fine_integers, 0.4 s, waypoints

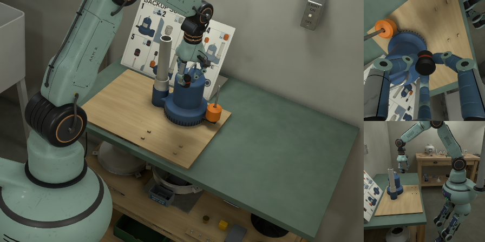R 421 -251 237, -1 1 -100, -27 96 1, 27, tips 0 -20 145, 20 11 146, -18 11 146. Base. Camera -870 -449 1157, 75 11 -65, 24 -96 11
42121,-25097,23664,4203,-31038,-150,2671,0,-1990,14548,1973,1140,14576,-1842,1086,14583,0,0,0

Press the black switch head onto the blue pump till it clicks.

48172,-32868,25164,2214,-31307,-15,1230,0,427,13208,-1135,-622,12435,1263,-687,12362,40,-53,1
